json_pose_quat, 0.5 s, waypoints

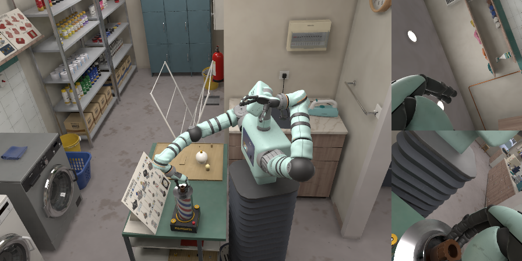R 439 33 1147, 0 0 -100, -92 39 0, 24, tips 13 21 105, 20 57 105, 5 57 105. L 156 259 1711, 81 54 -21, -58 69 -44, 81, tips 13 10 103, 18 -89 104, 3 -90 105. Base. Camera 511 1226 2340, -11 -81 -57, -98 18 -6
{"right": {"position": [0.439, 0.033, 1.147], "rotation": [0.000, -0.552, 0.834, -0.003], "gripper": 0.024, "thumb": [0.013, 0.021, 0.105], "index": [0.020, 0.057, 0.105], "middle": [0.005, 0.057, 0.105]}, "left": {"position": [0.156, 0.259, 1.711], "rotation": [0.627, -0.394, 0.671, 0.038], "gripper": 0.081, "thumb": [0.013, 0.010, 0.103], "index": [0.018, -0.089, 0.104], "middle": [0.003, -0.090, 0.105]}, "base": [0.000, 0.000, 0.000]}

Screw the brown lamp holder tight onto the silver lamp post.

{"right": {"position": [0.439, 0.034, 1.147], "rotation": [0.002, -0.447, 0.894, -0.001], "gripper": 0.006, "thumb": [0.014, 0.038, 0.100], "index": [0.019, 0.049, 0.103], "middle": [0.005, 0.049, 0.102]}, "left": {"position": [0.156, 0.258, 1.711]}}
